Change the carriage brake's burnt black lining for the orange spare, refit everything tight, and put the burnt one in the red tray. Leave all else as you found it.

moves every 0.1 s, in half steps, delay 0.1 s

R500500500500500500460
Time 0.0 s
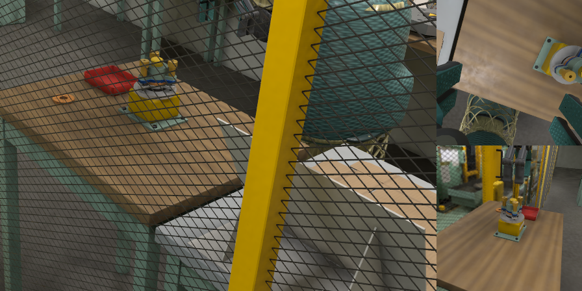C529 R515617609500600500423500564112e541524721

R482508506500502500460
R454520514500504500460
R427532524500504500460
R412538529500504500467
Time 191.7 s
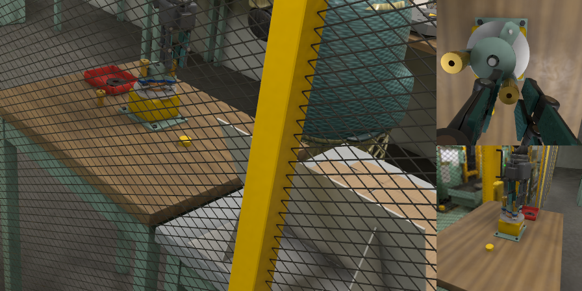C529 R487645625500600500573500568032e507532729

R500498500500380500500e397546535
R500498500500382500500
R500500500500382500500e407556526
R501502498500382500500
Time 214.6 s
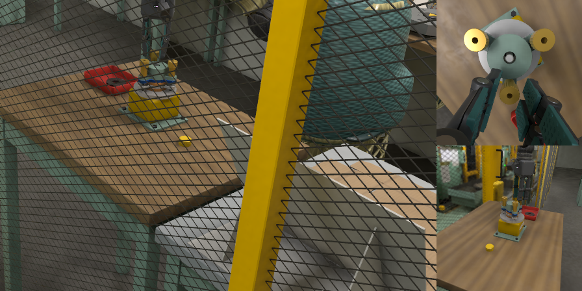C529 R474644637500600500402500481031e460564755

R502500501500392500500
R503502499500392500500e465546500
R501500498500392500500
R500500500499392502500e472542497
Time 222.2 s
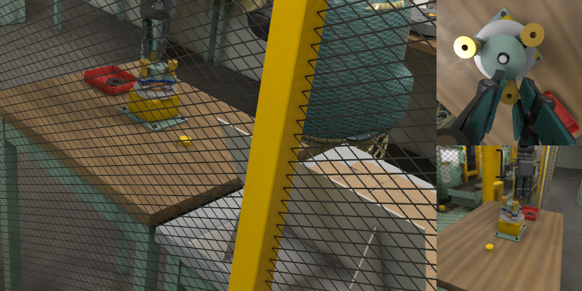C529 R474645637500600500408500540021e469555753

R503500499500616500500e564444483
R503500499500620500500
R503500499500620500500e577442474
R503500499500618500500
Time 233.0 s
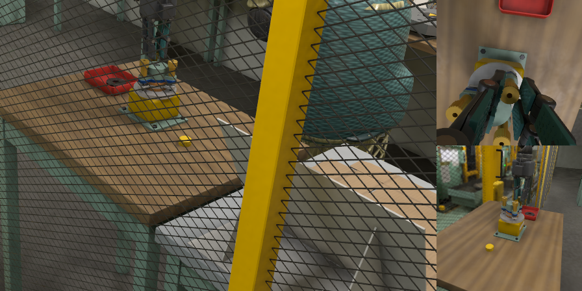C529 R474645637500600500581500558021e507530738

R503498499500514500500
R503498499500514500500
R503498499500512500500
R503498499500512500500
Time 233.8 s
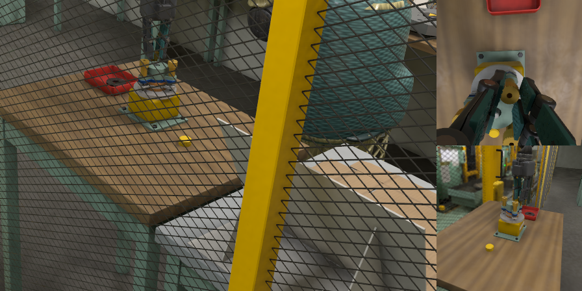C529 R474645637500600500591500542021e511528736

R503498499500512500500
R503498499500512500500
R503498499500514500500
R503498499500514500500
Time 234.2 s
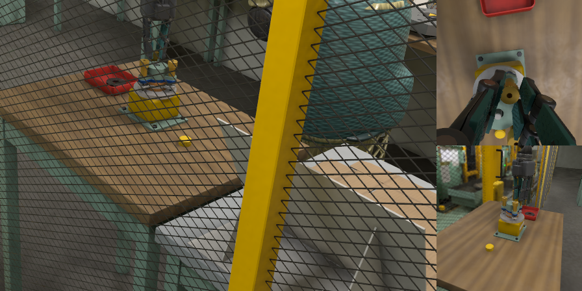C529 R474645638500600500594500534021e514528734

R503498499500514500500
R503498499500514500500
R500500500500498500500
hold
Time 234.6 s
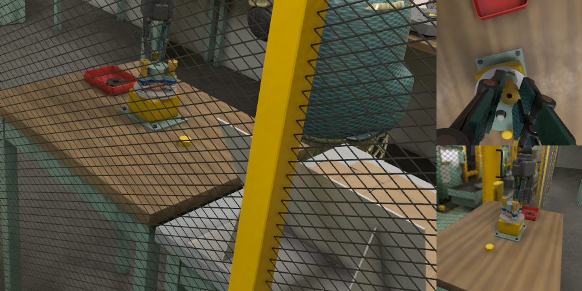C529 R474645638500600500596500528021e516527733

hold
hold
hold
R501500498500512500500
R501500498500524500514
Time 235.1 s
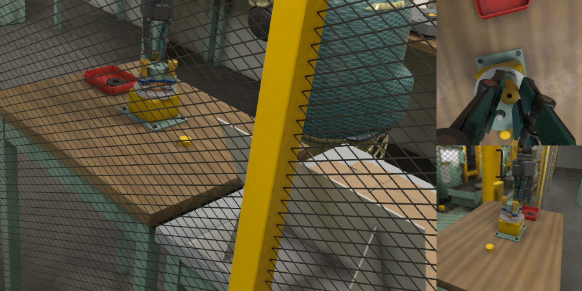C529 R474645638500600500596500527021e516527733

R501498498500520500512
hold
hold
hold
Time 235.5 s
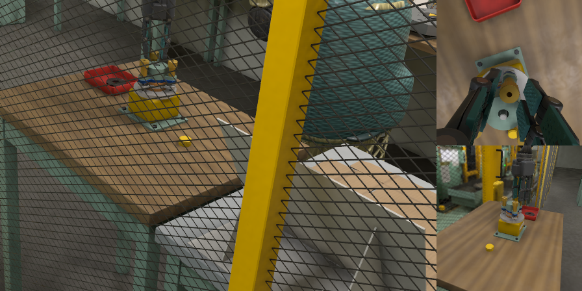C529 R474645638500600500598500518033e519526731

hold
R502496501500496500500
R500480500500482500500e483502520
R500466496500462500500e469506532
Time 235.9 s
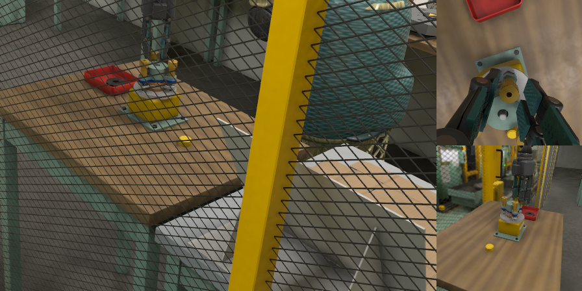C529 R474643637500600500597500523033e517527733

R498464485500432500500e444516534
R492474471500408500505e421528527
R486486457502398501500e408540509
R486494447502394501500e405550494
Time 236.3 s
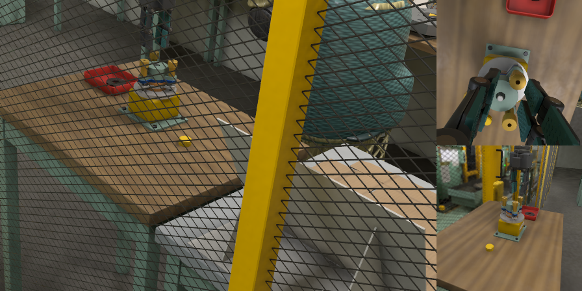C529 R472637632500600500566500575038e502532738

R488502443500394500497e409554484
R487510448500396500500e415556481
R490522463500396500500e419556486
R493530477500402500500e429554494
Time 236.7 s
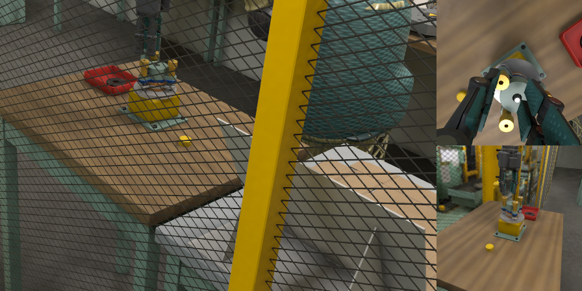C529 R469639621500600501493499600035e484544735

R497530489498438499500
R502528497498476499500
R503516499
hold
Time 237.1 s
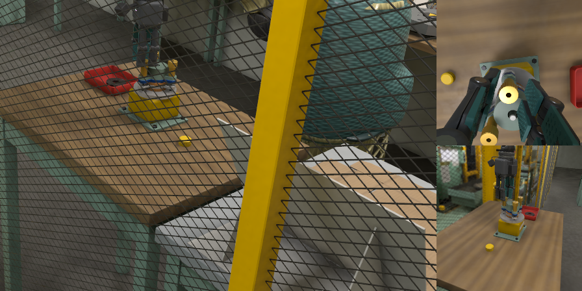C529 R469645620500600500464500593035e477549734

hold
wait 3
R500500500
hold
R500500500
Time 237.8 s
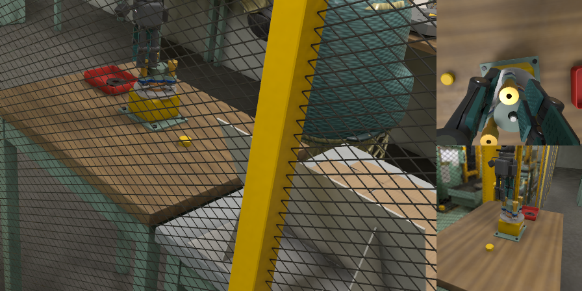C529 R469645620500600500465500594035e477549734

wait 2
R500500500500508500466
R500500500500516500500
R501500498500526500500
R498498499502534501500e519486493
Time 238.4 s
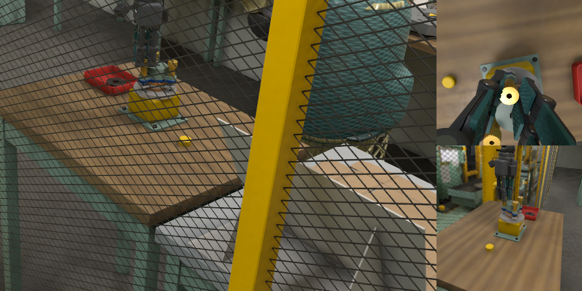C529 R469645620500600500475500597021e479548733

R498498499500538500500
R498498499499536502500
R498498499499528502500
R498498499500520500500
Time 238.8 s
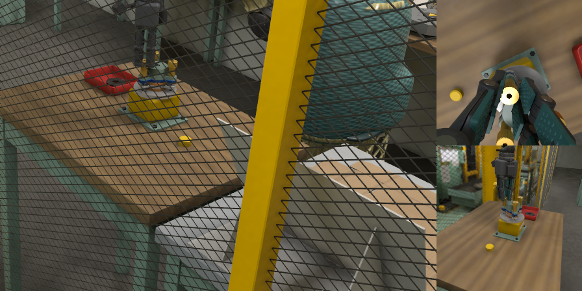C529 R469645620500600500499500600020e483545732

R498498499500516500500
R498498499500514500500
R498498499501514503500
R498498499501514503500
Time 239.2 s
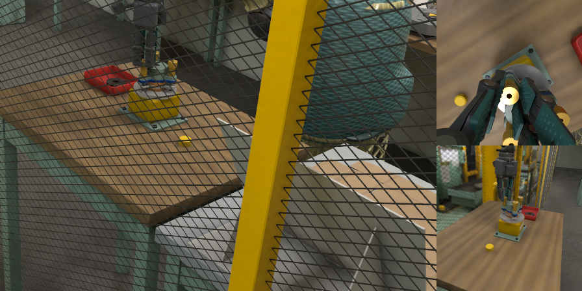C529 R469645620500600500509500600020e486543731

R498498499499514502500e505498499
R500500500500498500500
hold
hold
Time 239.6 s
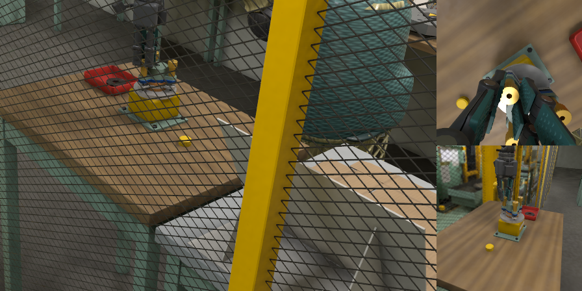C529 R469645620500600500511500599020e486544731

hold
hold
R500500500500512500500
R500500500500524500515
R500500500500520500512
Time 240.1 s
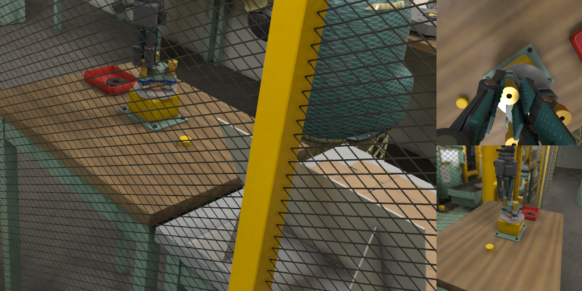C529 R469645620500600500516500599020e487543730

hold
hold
hold
R503498499
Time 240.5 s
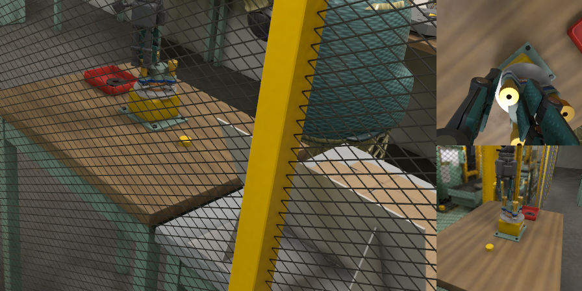C529 R469645620500600500522500598033e488542730

R503494499
R506474501500490500500
R514458504500476500500
R544460513499458502500
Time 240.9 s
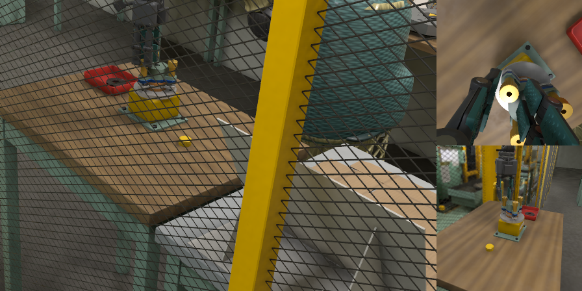C529 R470641620500600500516500599032e488541732

R572480520499444502505e495494535
R578508522500440500500e483506527
R562530517500442500500e475514515
R534538509501462498497e478516501
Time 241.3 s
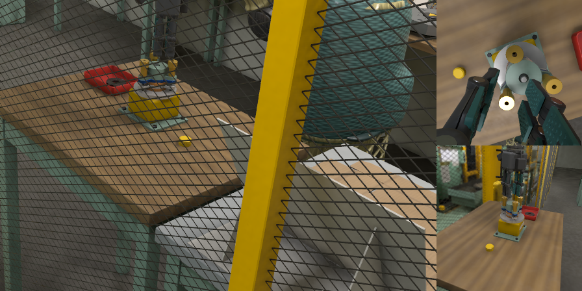C529 R484639624499600499476500597037e486542738

R512532503501484498500e485512493
R503520499e491508495
Re497502498
hold
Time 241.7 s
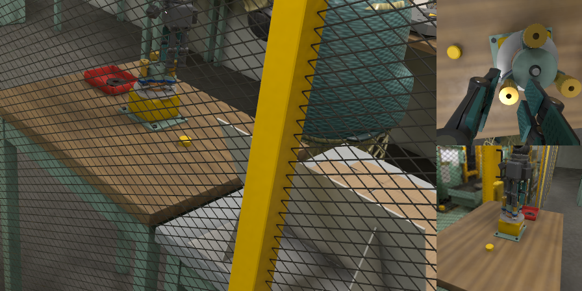C529 R486645625500600500464500593035e484543737

R502498501
hold
hold
R500500500500508500466
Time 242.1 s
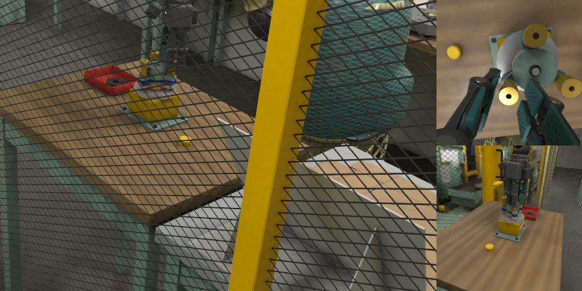C529 R486645625500600500464500593035e484543737

R500500500500516500500
R501500498500526500500
R500500500502534501500e522486495
R500500500500538500500
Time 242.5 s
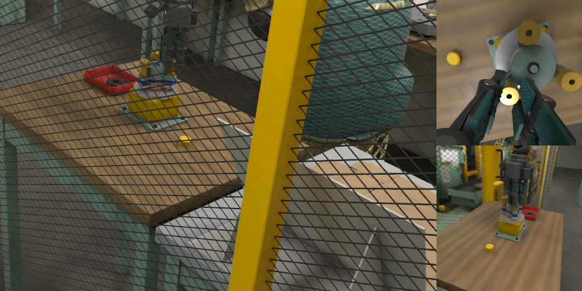C529 R486645625500600500482500598021e488541736

R500500500500536500500
R500498500500528500500
R500498500500520500500
R500498500500514500500
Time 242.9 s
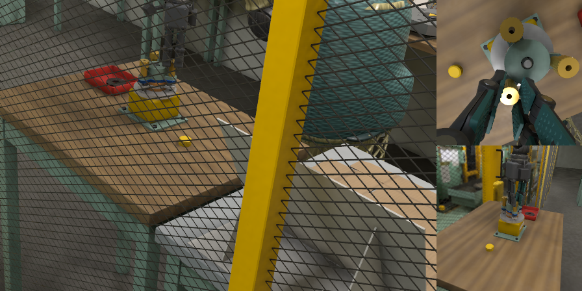C529 R486645625500600500502500600020e492538735

R500498500500514500500
R500498500500514500500
R500498500500514500500e507496497
R500498500500514500500
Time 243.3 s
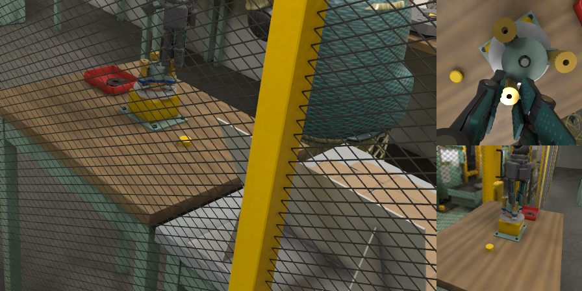C529 R486645625500600500511500599020e494537734

R500498500500514500500
R500500500500498500500
hold
hold
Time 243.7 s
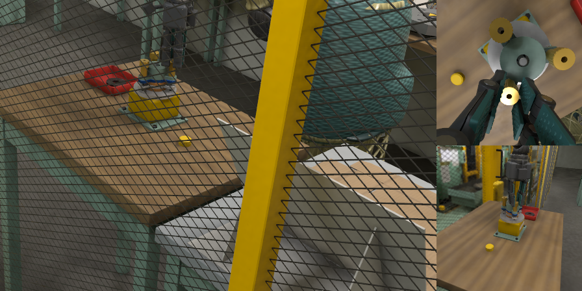C529 R486645625501600500513500599020e494537734

hold
hold
R500500500500514500500
R500500500500524500515
R500500500500520500512
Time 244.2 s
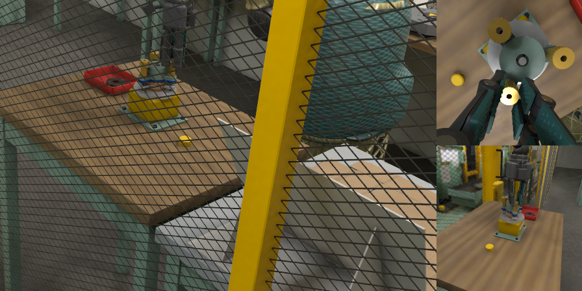C529 R486645625501600500521500598024e496536733

hold
hold
hold
R503498499
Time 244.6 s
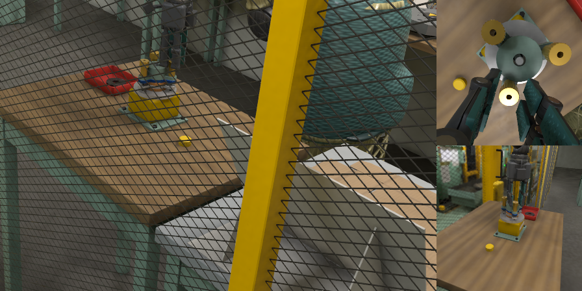C529 R486645625501600500524500597032e497536733

R503494499
R502476497500492500500e495502509
R503460488500484500500e490504508
R509464461500472500500e485512482
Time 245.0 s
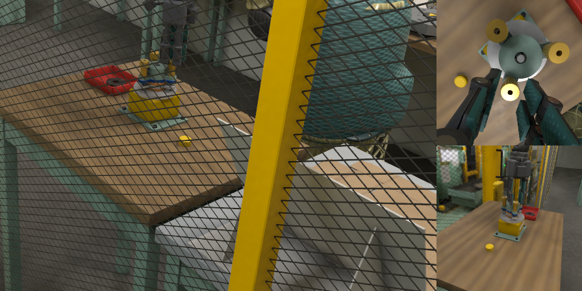C529 R487640624501600500519500598033e497536734

R521482431500460500518e483520450
R527504409502454501500e481530423
R526524408500454500500e480538413
R523552420500454500500e477544418
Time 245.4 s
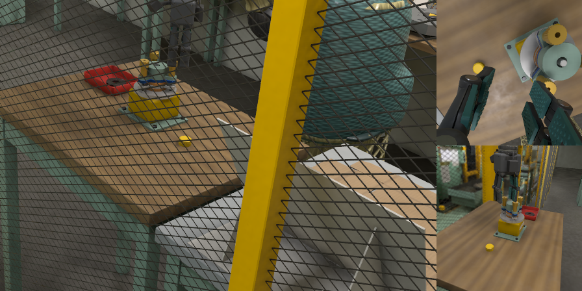C529 R491640607501600501487499599050e493542720

R518576436499456502500e472548427
R515592448497456501500e469552435
R513596456497456501500e469552439
R511598462499454502500e470556442
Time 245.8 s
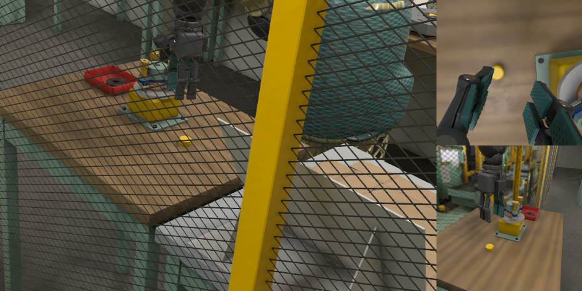C529 R494658595500600501456499590050e487553705

R509596466500454500500
R507582476498460499500
R505558489497466501500
R503528499497480501500
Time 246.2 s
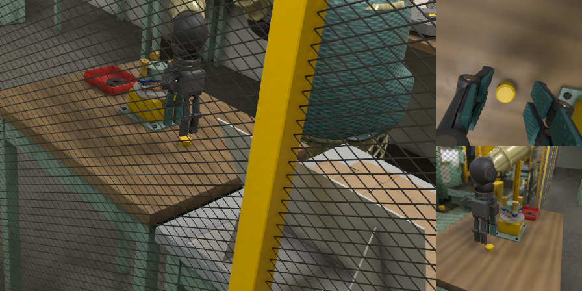C529 R496675590500600500431500572051e482563696

R502510501
hold
R500498500500500500500
hold
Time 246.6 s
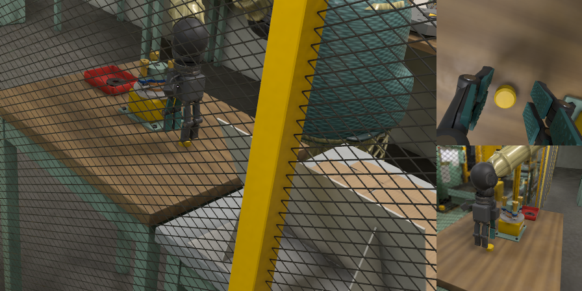C529 R496676590500600500429500570051e481563695

R501502498
R501512498
R501524498e494512491
R502528501e492514490
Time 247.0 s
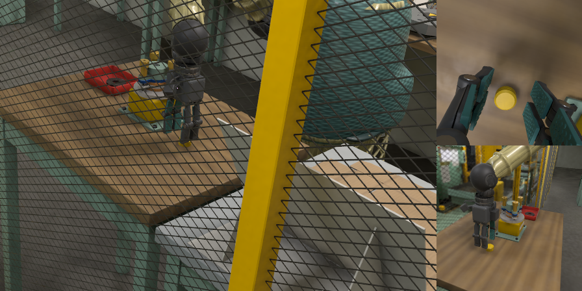C529 R496679589500600500429500570050e481565694

R500526500
R500518500
R502510501
R502504501
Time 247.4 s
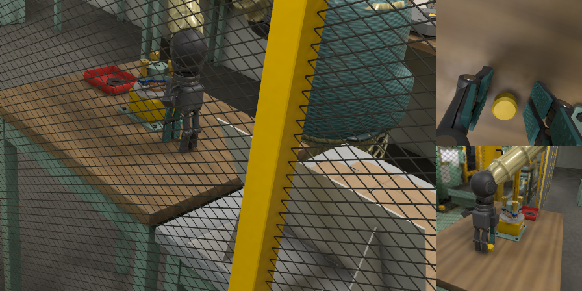C529 R496683590500600500429500570051e480566693

R500500500
R500500500500500500460
R500500500500500500460
R500500500500500500460
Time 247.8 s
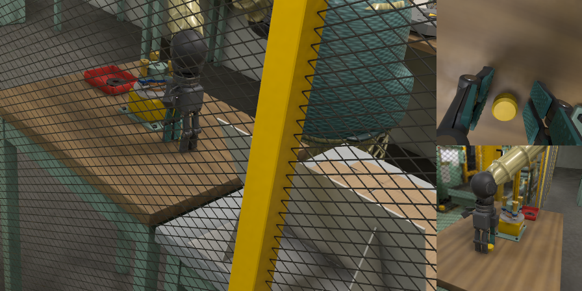C529 R496683590500600500429500570032e480566693

R500498500500500500468
hold
hold
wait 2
R500476500
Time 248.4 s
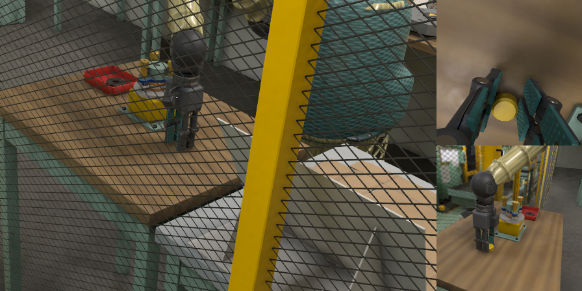C529 R496683590500600500429500570031e480566693

R499448502
R495420511e502472536
R490408520e500470547
R483402525e500466554
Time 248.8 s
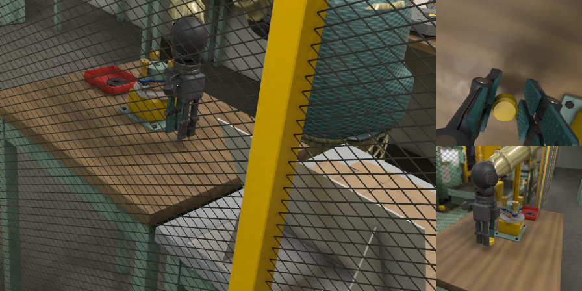C529 R495671591500600500429500570031e481560700

R481402528e500468554
R481402531e500470554
R479406534e500472554
R471416543e496476561
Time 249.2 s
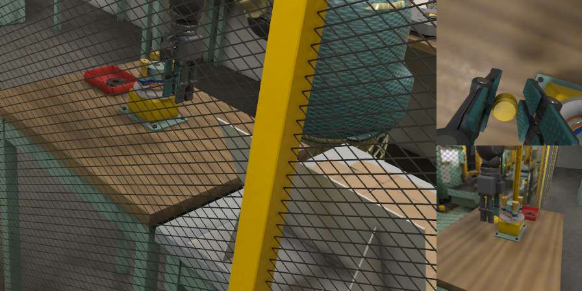C529 R491650597500600499429500570031e481554713

R461430556e488480570
R452454571e480488579
R446478582e475496583
R444496581e472504581
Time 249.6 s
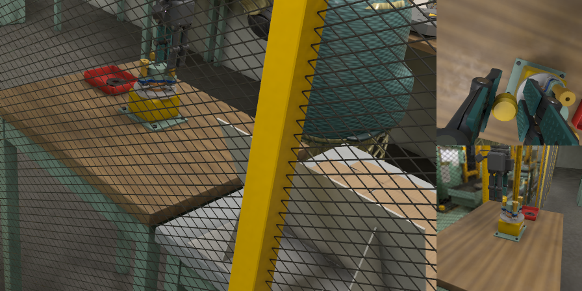C529 R482637610500600499429500570031e477551730

R452506571e475508569
R468522549e480510541
R483530525e485510517
R494522506
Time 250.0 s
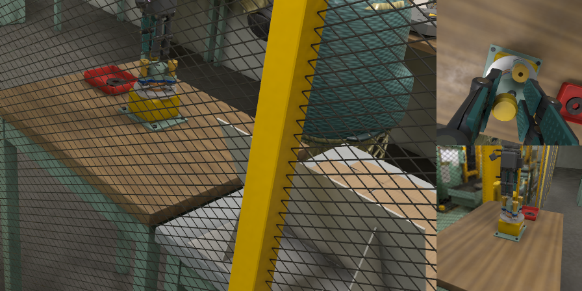C529 R473639624500600500429501570031e472553740

R500508500
hold
hold
R500508500
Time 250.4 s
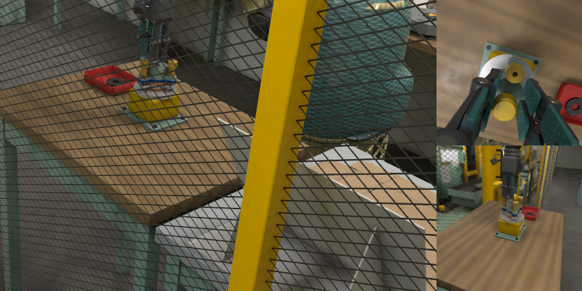C529 R473641624500600500429500570031e472553740

R502516501
R502516501
R500510500
R501510498
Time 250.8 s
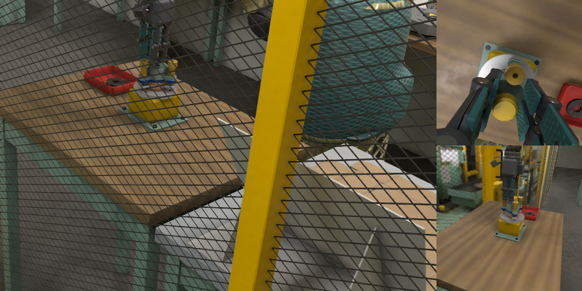C529 R473644624500600500429500570031e471553740

R501512498
R500514500
R500514500
R502514501
